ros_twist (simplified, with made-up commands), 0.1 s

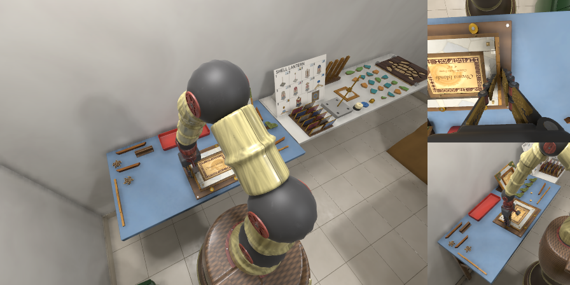R 455 25 48, 0 0 -100, 9 100 0, 17. Base. Camera 38 154 899, 50 -30 -81, -52 -86 0

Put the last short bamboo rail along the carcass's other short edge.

twist: {linear: {x: 0.000, y: 0.000, z: 0.000}, angular: {x: 0.00, y: 0.00, z: 0.00}}
gripper: {position: 0.017}
cmd_vel: {linear: {x: 0.000, y: 0.000}, angular: {z: 0.00}}
